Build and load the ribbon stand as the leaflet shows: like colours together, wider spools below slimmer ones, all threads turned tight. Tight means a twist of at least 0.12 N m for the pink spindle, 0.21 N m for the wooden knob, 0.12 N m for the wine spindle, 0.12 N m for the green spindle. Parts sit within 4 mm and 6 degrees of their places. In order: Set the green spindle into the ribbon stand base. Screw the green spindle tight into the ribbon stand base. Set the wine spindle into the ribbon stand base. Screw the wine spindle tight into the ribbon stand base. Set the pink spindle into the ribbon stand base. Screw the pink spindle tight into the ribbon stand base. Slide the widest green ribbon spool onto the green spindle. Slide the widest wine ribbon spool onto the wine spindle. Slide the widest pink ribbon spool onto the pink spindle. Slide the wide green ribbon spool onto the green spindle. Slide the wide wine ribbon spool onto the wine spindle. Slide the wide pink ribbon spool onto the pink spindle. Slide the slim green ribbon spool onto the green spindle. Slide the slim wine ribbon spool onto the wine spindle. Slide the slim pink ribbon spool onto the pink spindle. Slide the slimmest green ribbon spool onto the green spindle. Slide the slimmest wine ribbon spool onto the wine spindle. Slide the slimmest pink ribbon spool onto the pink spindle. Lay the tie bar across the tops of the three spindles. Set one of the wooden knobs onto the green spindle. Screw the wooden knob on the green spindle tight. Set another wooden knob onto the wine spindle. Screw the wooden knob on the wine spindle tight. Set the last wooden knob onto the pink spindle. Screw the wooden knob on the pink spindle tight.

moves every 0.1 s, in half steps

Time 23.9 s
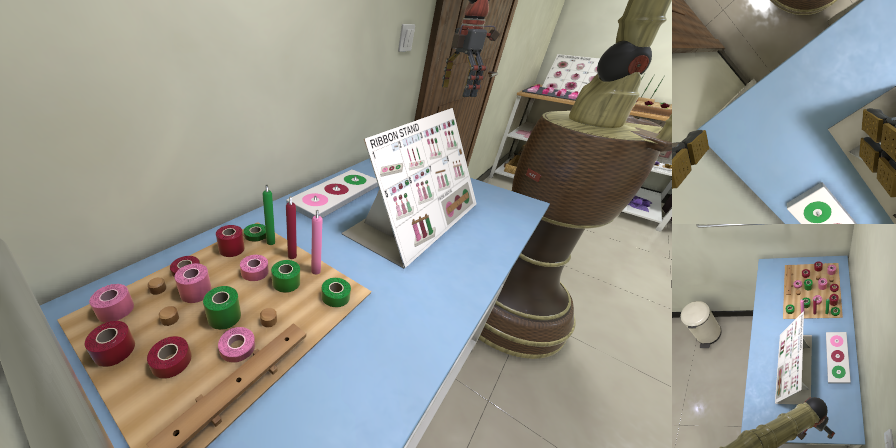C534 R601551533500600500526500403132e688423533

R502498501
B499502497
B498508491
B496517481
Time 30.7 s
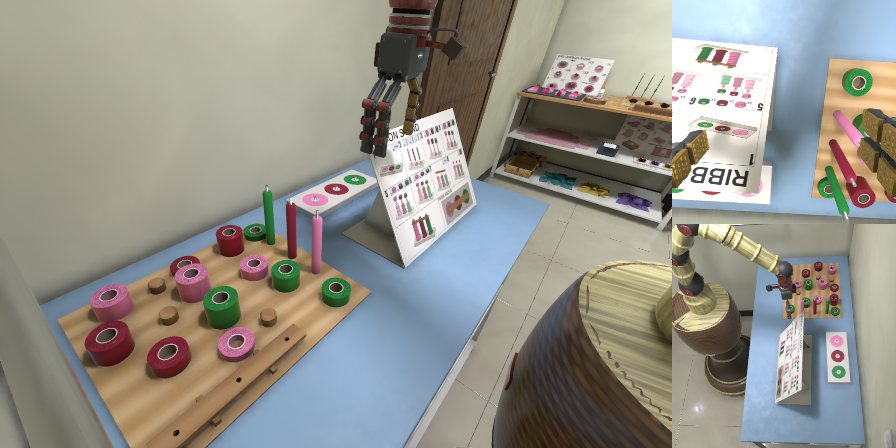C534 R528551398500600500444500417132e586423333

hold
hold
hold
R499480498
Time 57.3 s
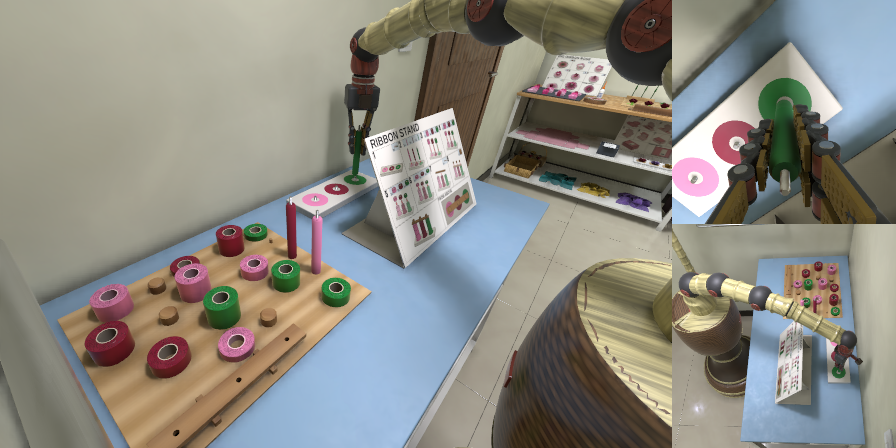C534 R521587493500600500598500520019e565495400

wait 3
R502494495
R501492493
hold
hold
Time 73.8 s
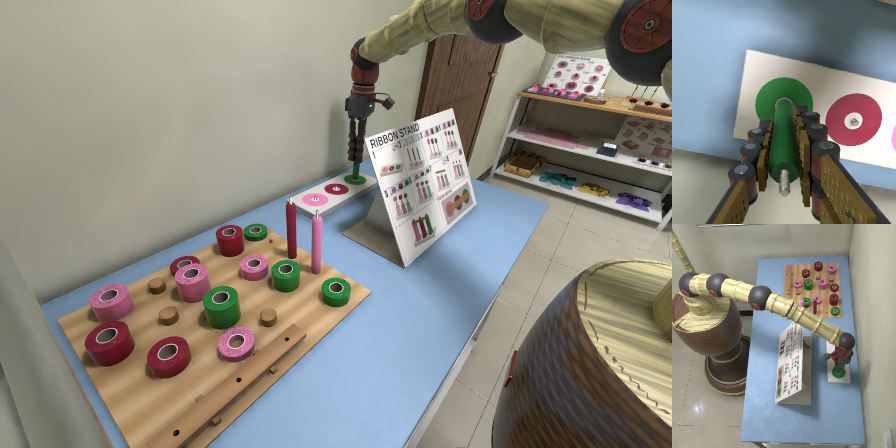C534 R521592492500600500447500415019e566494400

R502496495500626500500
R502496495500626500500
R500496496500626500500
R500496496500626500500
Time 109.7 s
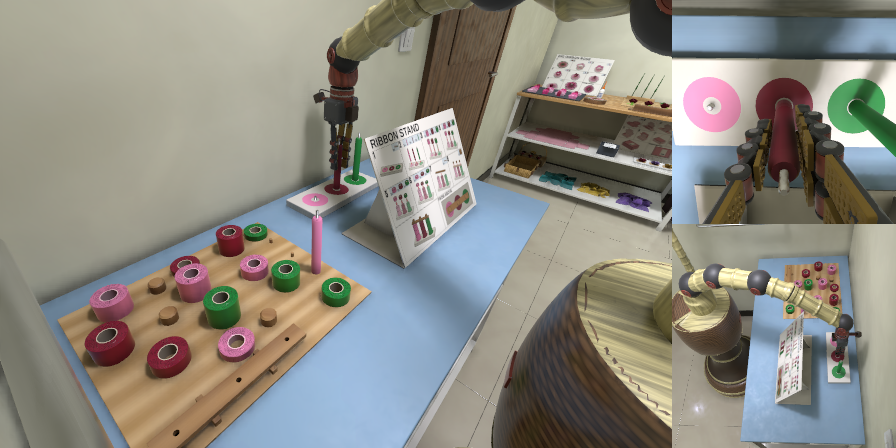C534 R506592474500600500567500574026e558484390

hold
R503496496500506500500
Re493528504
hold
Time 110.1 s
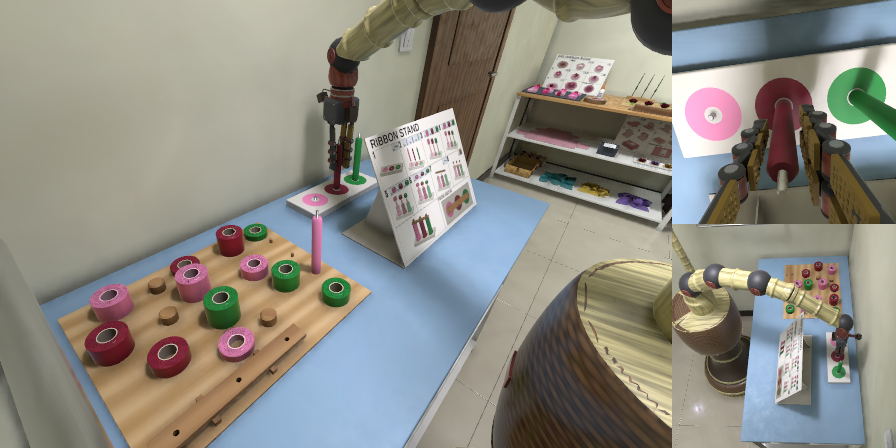C534 R506592474500600500571500570030e558484390

hold
R500496496
hold
hold
R501496497500450500500
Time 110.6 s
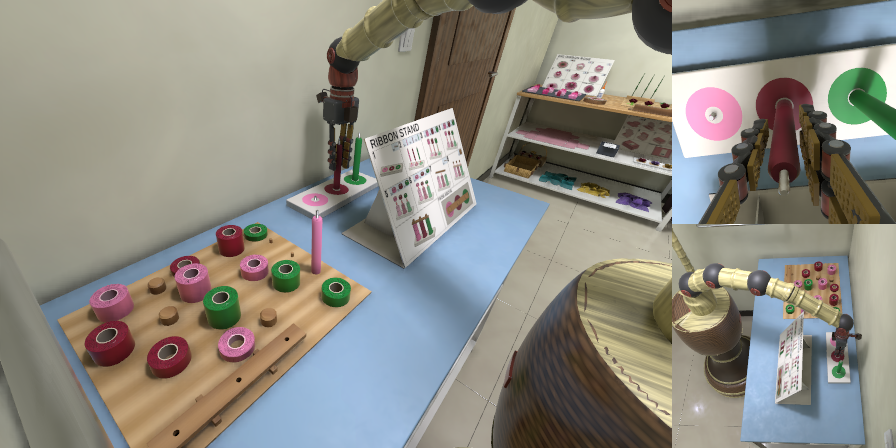C534 R506592474500600500571500570030e558484390

R501496497500400500500
R501496497500374500500
R503494496500374500500
R503494496500374500500
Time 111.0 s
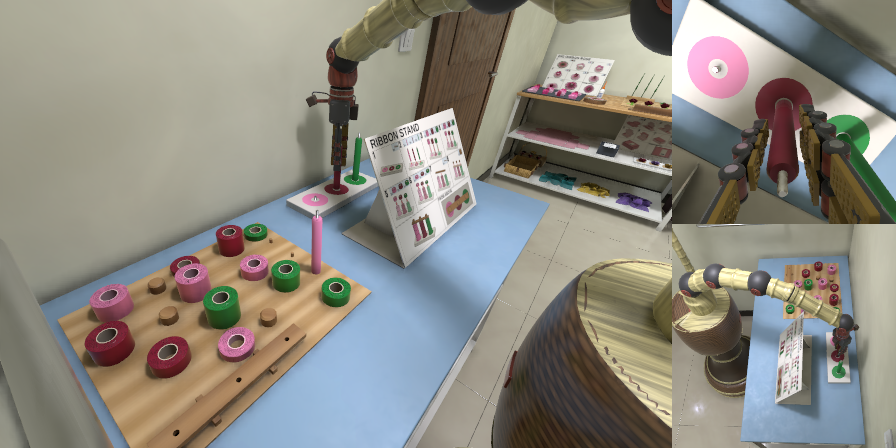C534 R506592474500600500501500600030e558485390

R503496496500374500500
R500496496500374500500
R500496496500374500500
R501496497501374502500
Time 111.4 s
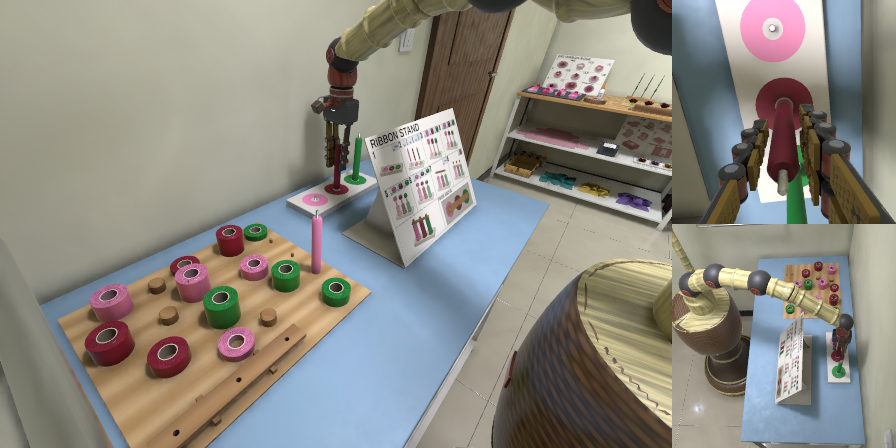C534 R506592474500600500423500564030e558484390

R503496496498374501500
R503496496500374500500
R501496497500372500500
R501496497500372500500
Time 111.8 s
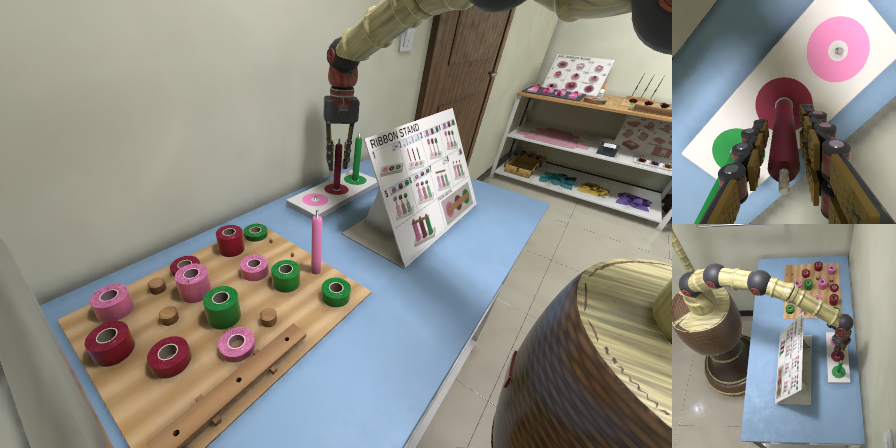C534 R506592474500600500402500480030e558484390

R501496497500374500500
R501496497500374500500
R501496497500374500500
R502496495500374500500
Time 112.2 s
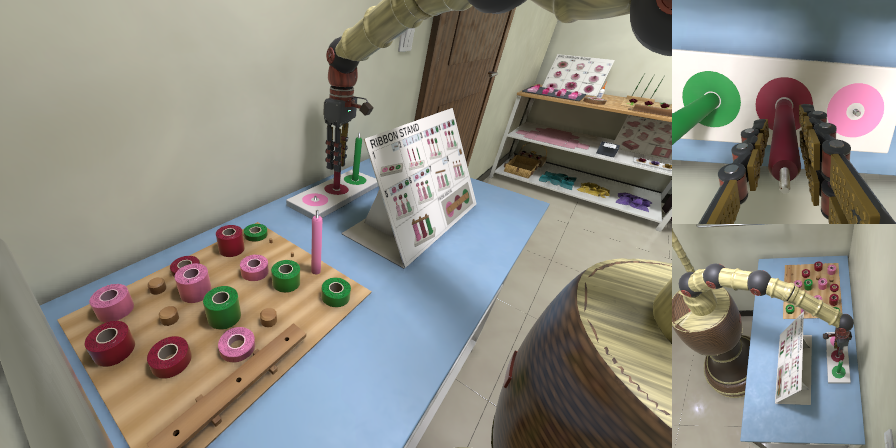C534 R506592474500600500455500411030e558484390

R502496495500374500500
R501494497500374500500
R501496497500374500500
R501496497500374500500
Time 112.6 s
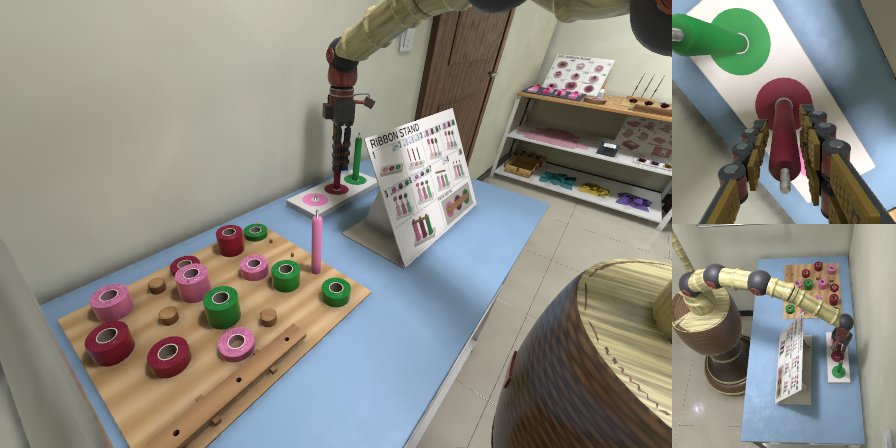C534 R506592474500600500541500409030e558484390

R501496497501374502500
R501494497499374503500
R503496496500374500482
R503496496500374500500
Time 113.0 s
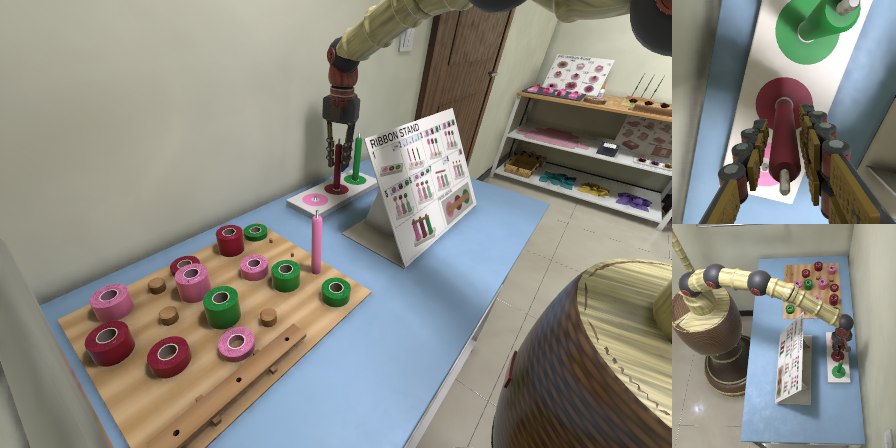C534 R506592474500600500597500475030e558484390

R500496496500382500500
R500494496500422500500
R501496497500468500500
hold
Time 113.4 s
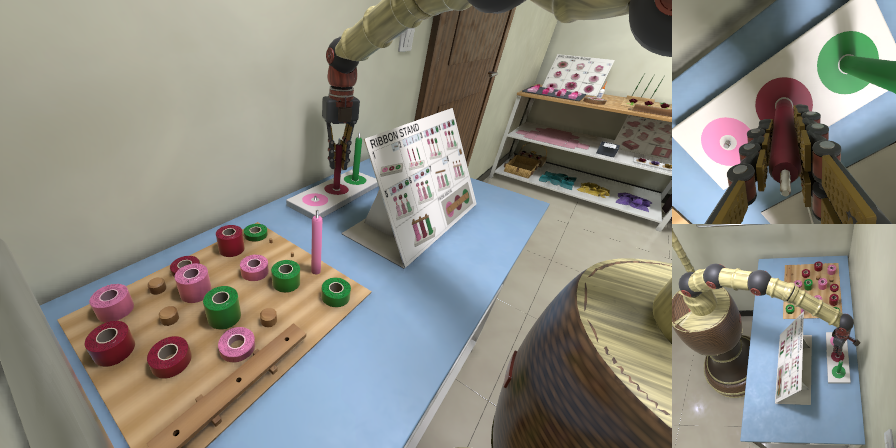C534 R506592474500600500595500531019e558484390

hold
hold
R501496497500500500490
hold
hold
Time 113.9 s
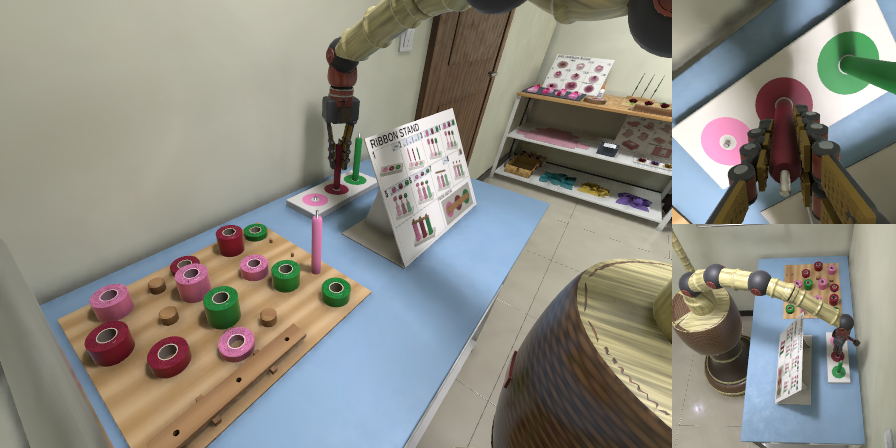C534 R506592474500600499595500531019e558485390

R503496496501550502500
R503496496502600499500
R501496497502626499500
R501496497500626500500
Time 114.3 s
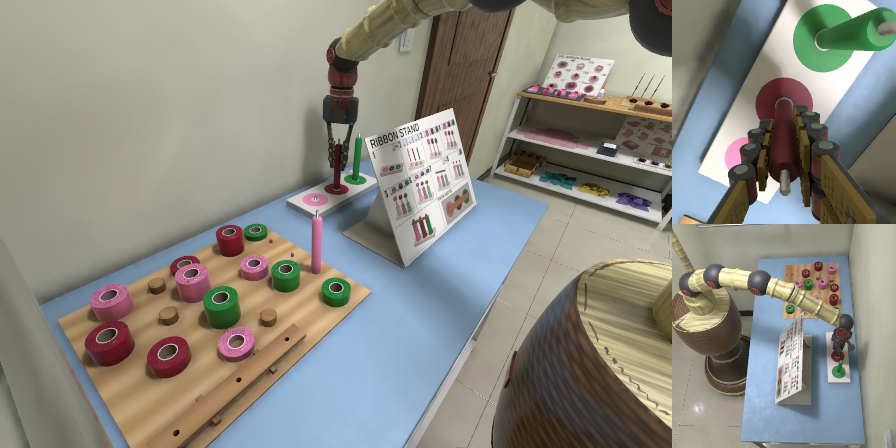C534 R506592474500600500597500476019e558484390

R501496497500626500500
R501496497500626500500
R500496496500626500500
R500496496500626500500
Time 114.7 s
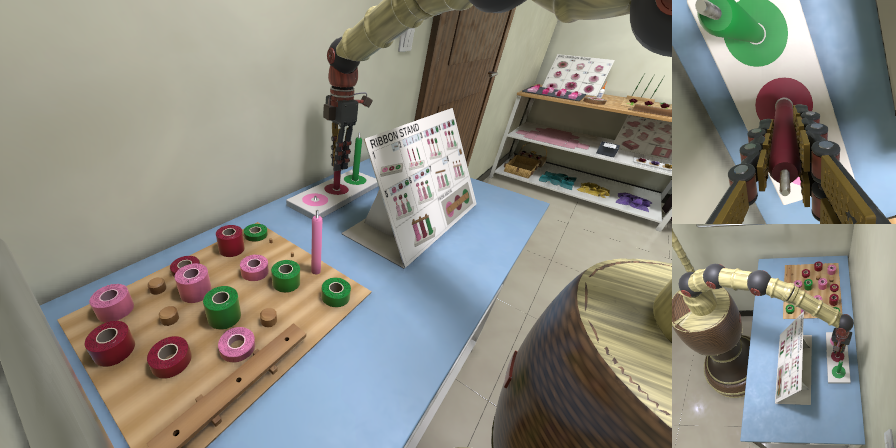C534 R506592474500600500542500409019e558484390

R500496496500626500500
R501496497500626500500
R501496497500626500500
R501496497500628500500
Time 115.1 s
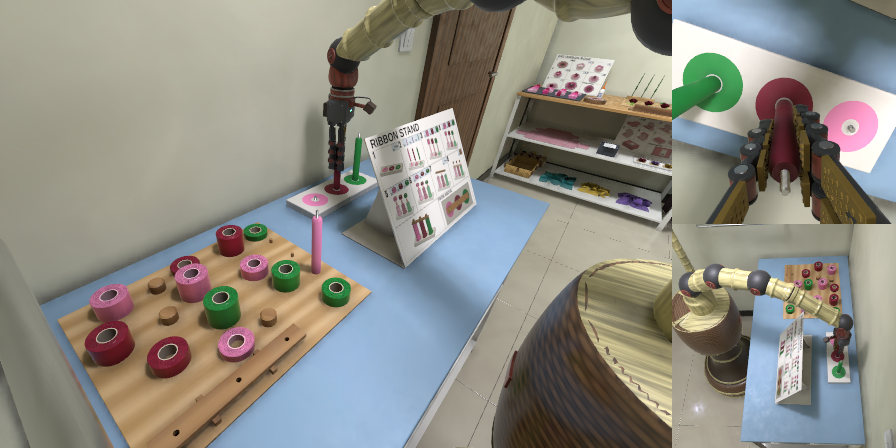C534 R506592474500600500456500410018e558484390

R501496497500628500500
R501496497500626500500
R501496497500626500500
R501496497500626500500
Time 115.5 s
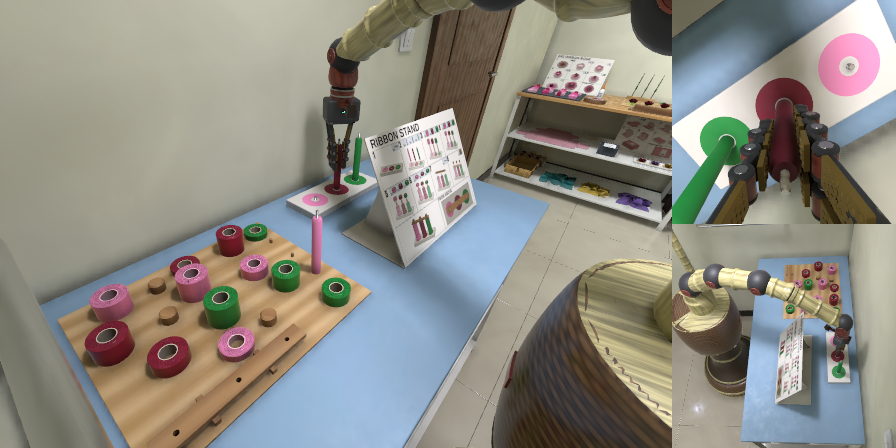C534 R506592474500600500402500478018e558484390

R501496497500626500500
R501496497500626500500
R501496497500628500500
R501496497500628500500
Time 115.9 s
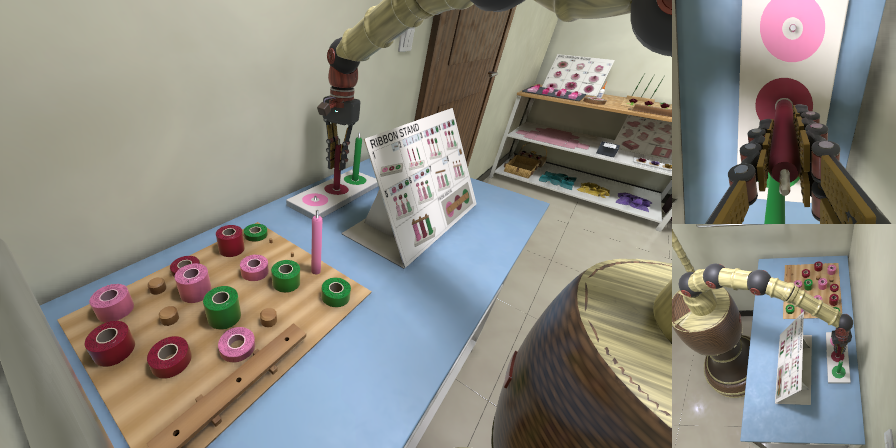C534 R506592474500600500422500562018e558484390

R501496497500626500500
R501496497500626500500
R501496497500626500500
R501496497500626500511
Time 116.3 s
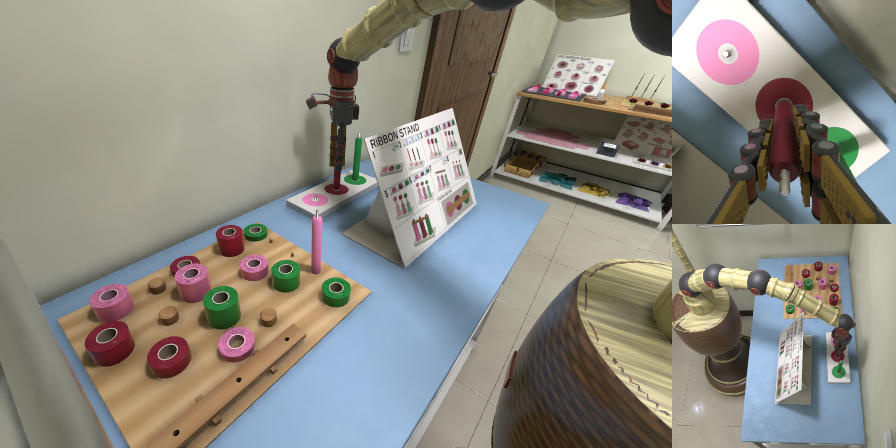C534 R506592474500600500500500600018e558484390

R501496497500626500500
R501496497500618500500
R501496497500578500500
R501496497500532500500
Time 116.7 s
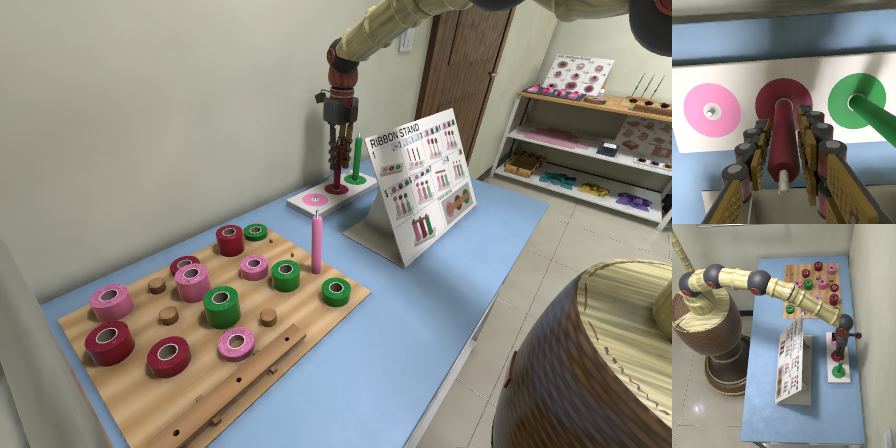C534 R506592474500600500569500572029e558484390

hold
Re494528506
R502496495
hold
